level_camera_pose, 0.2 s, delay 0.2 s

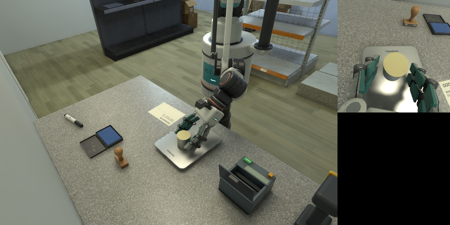R 26 573 563, -65 71 -27, -38 0 92, 74. Camera 625, -4 62 78, 100 7 0
R506643391435571473462500592074

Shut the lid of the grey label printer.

R507643391435571473462500592074
